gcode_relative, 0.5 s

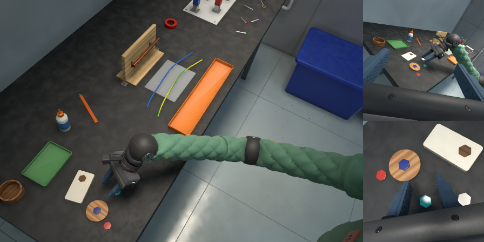R 798 167 54, 24 55 -80, 92 -40 0, 41. L 568 501 262, 73 -68 -7, -66 -73 19, 110. Camera 454 425 1054, 25 -51 -82, -81 -58 11

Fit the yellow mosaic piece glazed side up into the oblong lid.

T1 G91 G1 X14.1 Y-108.3 Z0.4 A0.1 B-0.1 C1.3 S45.3
T2 G91 G1 X0.0 Y0.1 Z0.0
